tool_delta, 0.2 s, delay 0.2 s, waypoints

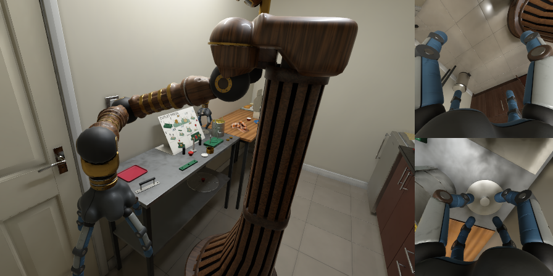R 8 663 1831, 0 100 0, -57 0 82, 70, tips 0 -44 179, 46 0 179, 0 46 179, -46 0 179. L -227 490 409, 0 100 0, 32 0 95, 195, tips 0 110 179, 110 0 179, 0 -110 179, -110 0 179. Base. Camera 731, 3 40 92, 100 -6 0

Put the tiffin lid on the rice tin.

R501501510500499500477t500511500i488500500m500488500r512500500 L500500500500500500500 B500500500
